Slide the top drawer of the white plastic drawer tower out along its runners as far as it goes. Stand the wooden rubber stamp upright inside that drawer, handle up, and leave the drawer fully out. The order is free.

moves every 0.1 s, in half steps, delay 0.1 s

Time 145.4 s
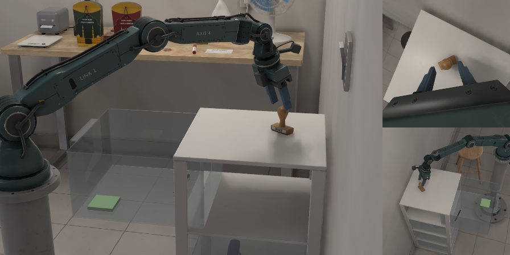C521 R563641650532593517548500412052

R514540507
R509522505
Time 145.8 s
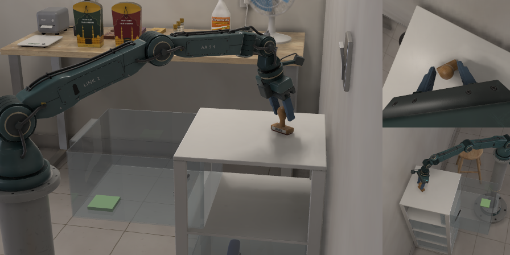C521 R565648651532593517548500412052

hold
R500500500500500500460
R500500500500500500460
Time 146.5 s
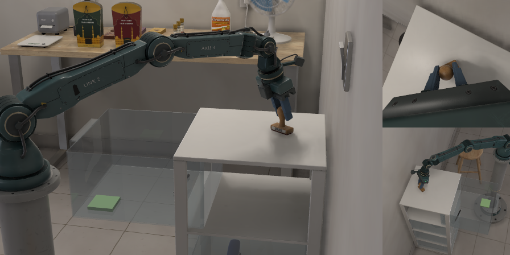C521 R566648652532593517548500412030

R489488500
R473468499
R451456502
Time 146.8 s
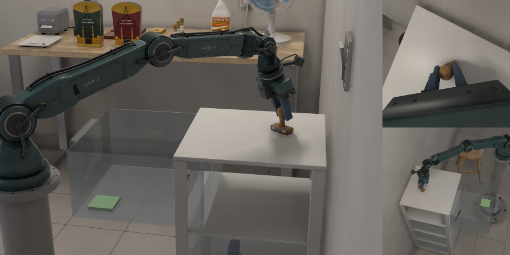C521 R564647652532593517548500412030

R434468500
R423482503
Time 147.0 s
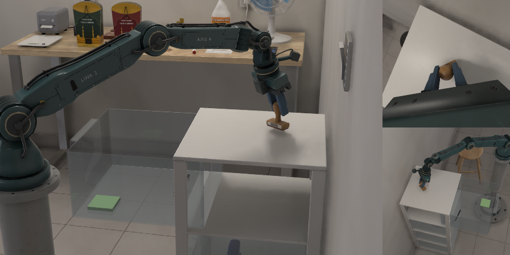C521 R561643651532593517548500412030

R411492501
R396496500
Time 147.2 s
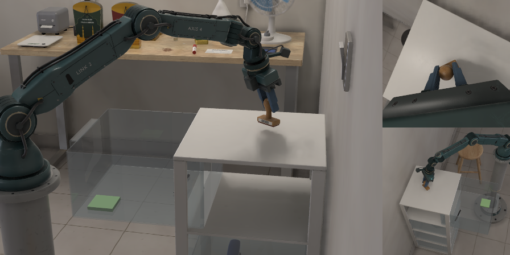C521 R552641652532593518548500412030

R386500500
R379500500
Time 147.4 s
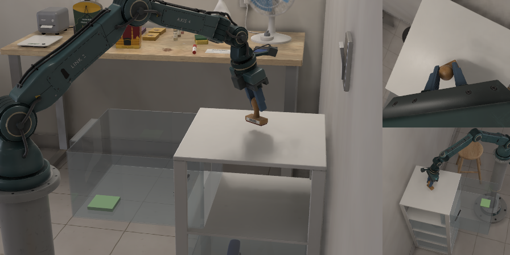C521 R545641652532593518548500412030

R377500501
R375500501
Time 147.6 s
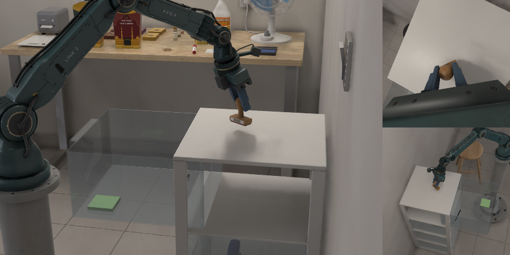C521 R533641652532593518548500412030

R375500501
R377500501
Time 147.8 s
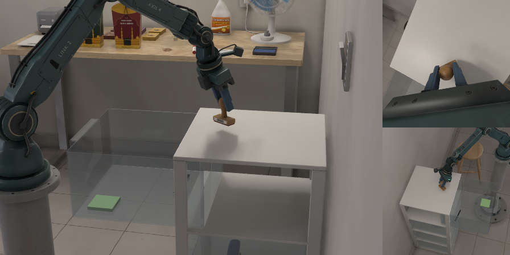C521 R518641652532593518548500412030

R377500501
R379500502
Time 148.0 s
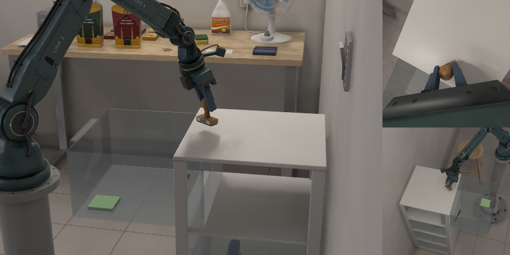C521 R506641652532593518548500412030

R377502501
R375502501
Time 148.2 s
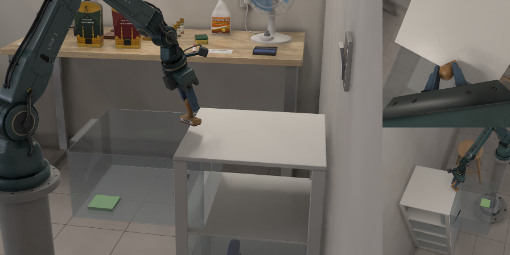C521 R498641652532593518548500412030

R384516500
R398538500
